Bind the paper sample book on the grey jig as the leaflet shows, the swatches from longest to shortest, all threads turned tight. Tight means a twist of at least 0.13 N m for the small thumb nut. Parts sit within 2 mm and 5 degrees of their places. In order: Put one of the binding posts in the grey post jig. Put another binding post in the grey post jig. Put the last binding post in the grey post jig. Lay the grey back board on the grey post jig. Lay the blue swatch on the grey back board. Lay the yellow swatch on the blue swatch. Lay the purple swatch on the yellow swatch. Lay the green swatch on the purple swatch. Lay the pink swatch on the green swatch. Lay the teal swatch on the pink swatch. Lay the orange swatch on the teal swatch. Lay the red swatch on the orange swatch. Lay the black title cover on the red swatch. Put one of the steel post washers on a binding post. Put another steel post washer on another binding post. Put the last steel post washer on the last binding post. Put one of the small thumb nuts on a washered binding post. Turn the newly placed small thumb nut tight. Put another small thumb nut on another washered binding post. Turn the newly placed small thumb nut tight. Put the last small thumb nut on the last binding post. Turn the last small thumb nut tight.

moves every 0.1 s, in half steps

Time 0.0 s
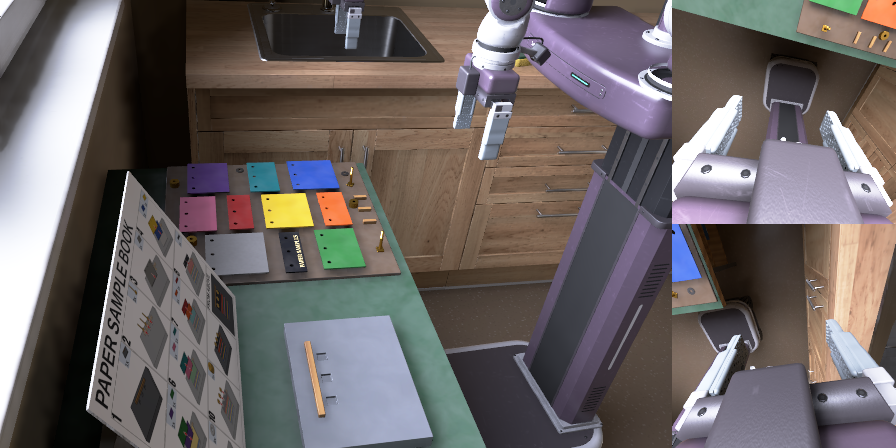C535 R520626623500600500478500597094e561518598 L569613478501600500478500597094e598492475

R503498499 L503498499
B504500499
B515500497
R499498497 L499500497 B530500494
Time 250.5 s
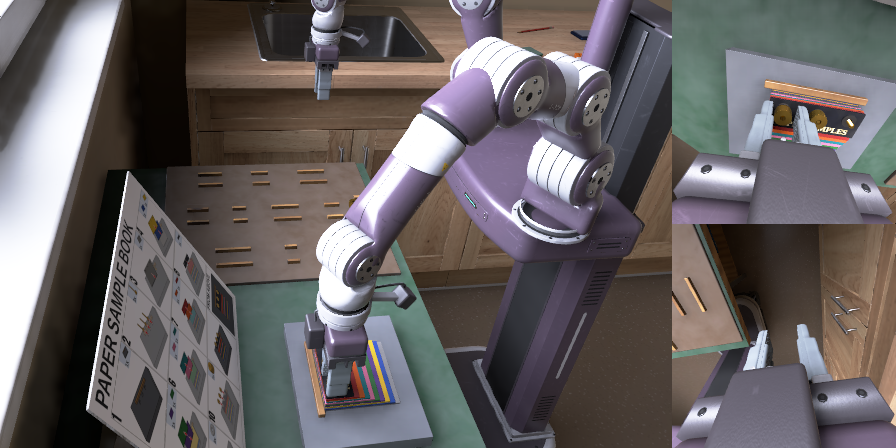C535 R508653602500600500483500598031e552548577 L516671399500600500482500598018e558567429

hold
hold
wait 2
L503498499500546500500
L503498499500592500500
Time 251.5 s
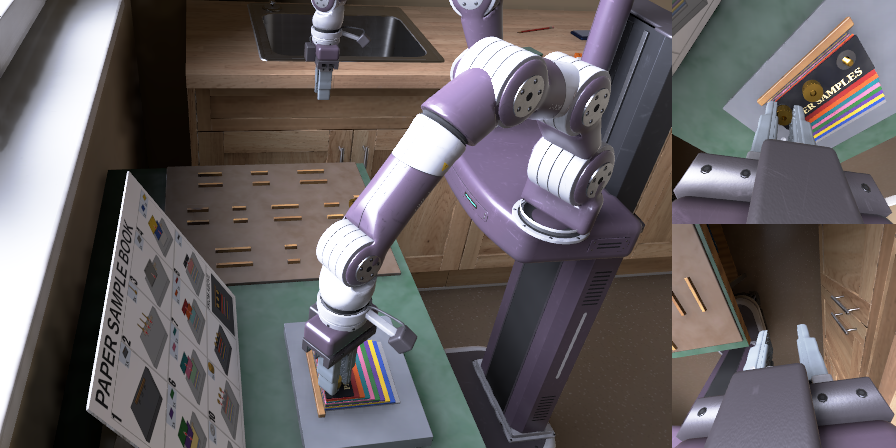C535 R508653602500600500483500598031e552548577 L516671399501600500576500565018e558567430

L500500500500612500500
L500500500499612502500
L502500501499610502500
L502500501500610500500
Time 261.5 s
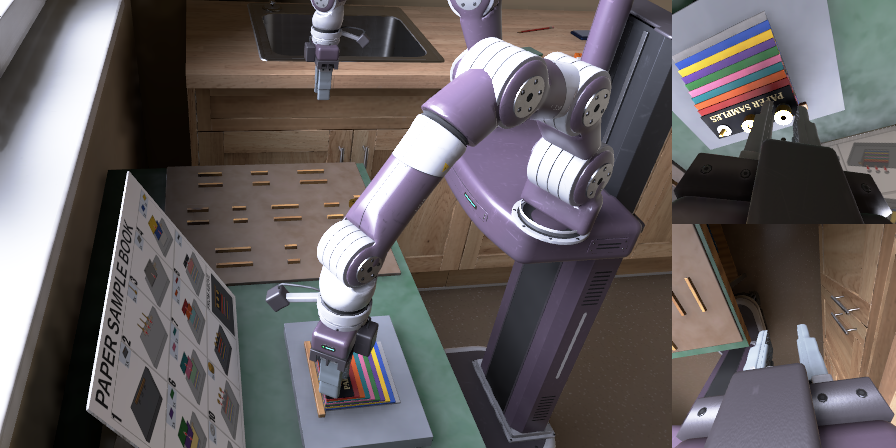C535 R508653602500600500483500598031e552548577 L516671399500600500473500404026e558567430

L502498501500430500500
L503498499500474500500
hold
L500498500500508500500
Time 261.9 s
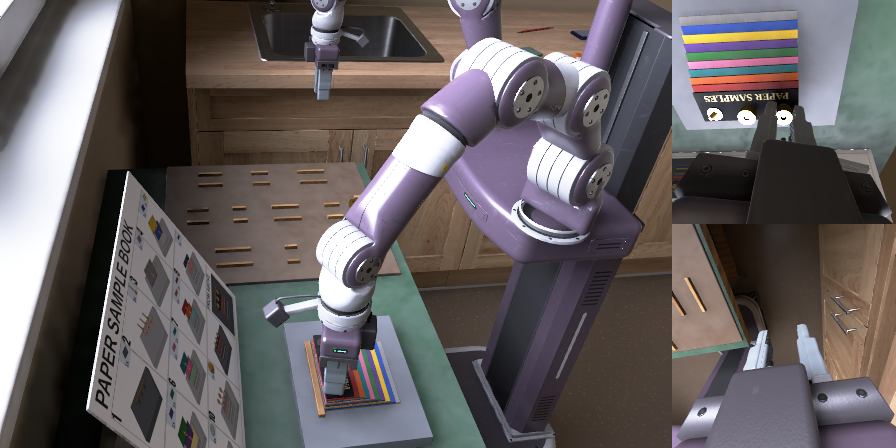C535 R508653602500600500483500598031e552548577 L516671399500600500494500400019e558568429

L500498500500550500500
L502498501500596500500
L502498501499618502500
L503498499499620502500
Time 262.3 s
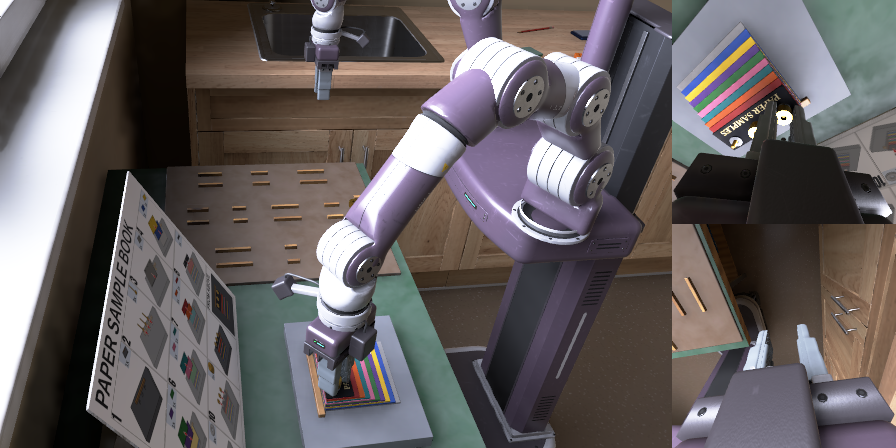C535 R508653602500600500483500598031e552548577 L516671399500600500431500427019e558567430

L501498498500618500500
L500498500498618499500
L500498500498622499500
L501498498500622500500
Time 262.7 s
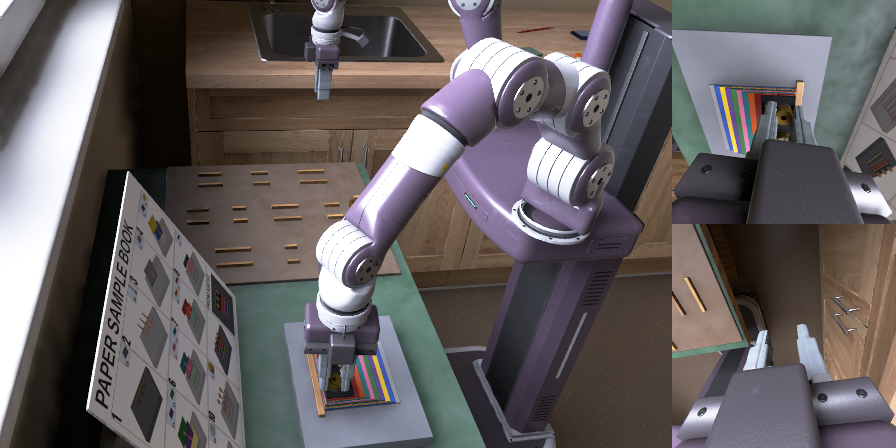C535 R508653602500600500483500598031e552548577 L516671399501600500400501508019e558568430

L501498498500620500500
L500498500499620502500
L500498500497620501500
L500498500497620501500
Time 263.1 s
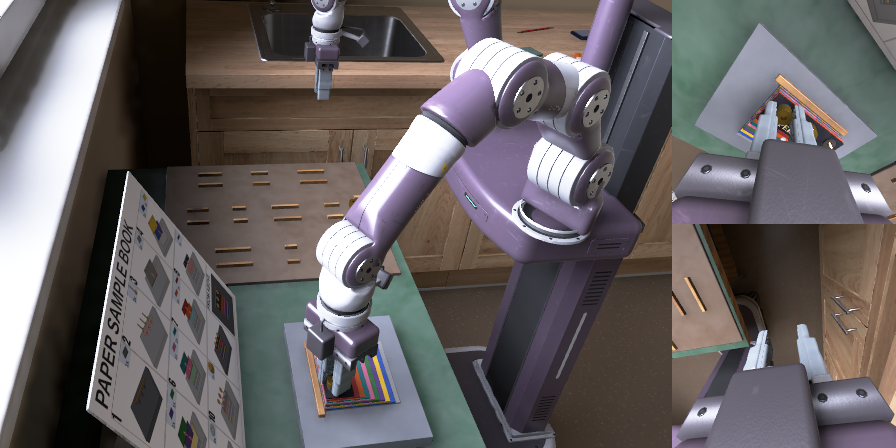C535 R508653602500600500483500598031e552548578 L516671399500600500444500583019e558568429

L500498500500620500500
L500498500500620500500
L500498500499620502500
L500498500499620502500
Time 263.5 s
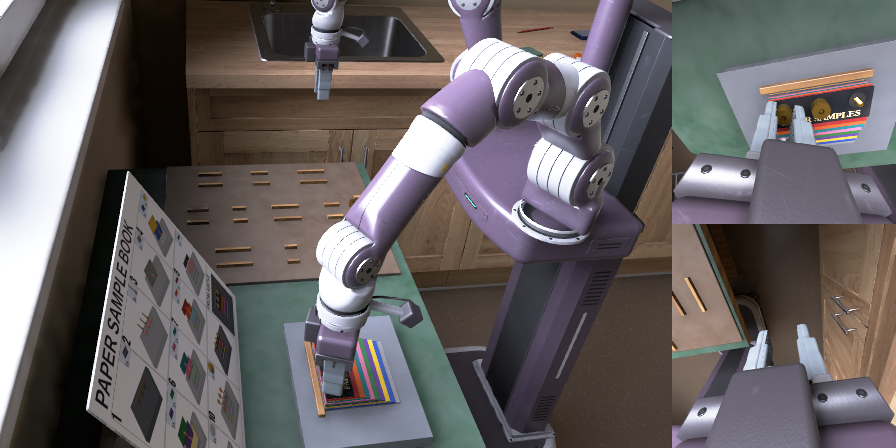C535 R508653602500600500483500598031e552548577 L516671399500600500529500596019e558568429

L500498500500620500500
L500498500498622499500
L502500501499620502500
L502500501499620502500
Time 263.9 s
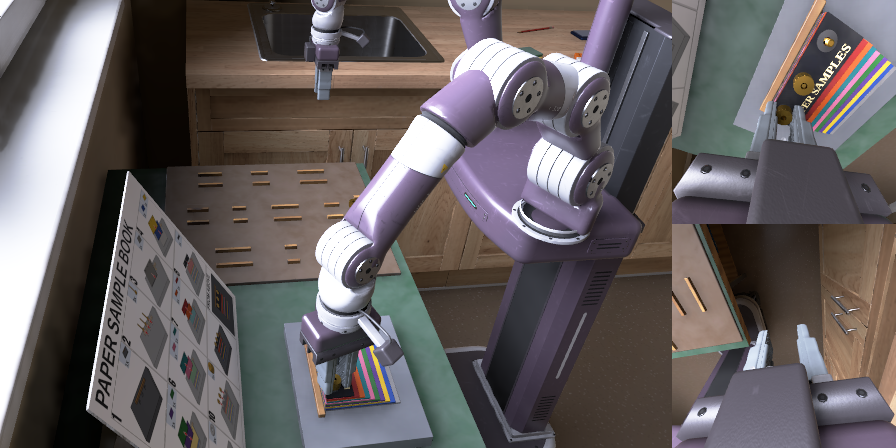C535 R508653602500600500483500598031e552548577 L516671399500600500593500536019e558568429

L502498501499620502500
L500498500500620500500
L500500500500620500500
L500500500499612502500
